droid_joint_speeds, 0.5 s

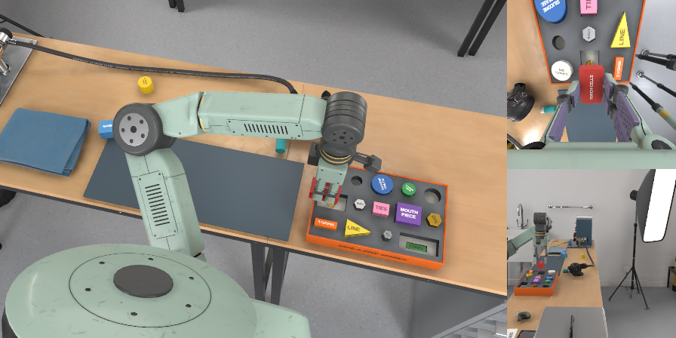R joints -37 116 62 116 54 101 3, 532 -183 111, -1 0 -100, -100 3 1, 37. Torso joints 580. Camera 88 -147 1000, 45 12 -89, 22 -98 -2

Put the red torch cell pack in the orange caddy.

[0.12, -0.04, 0.07, -0.01, 0.08, -0.02, -0.09, 0.77, -0.002]
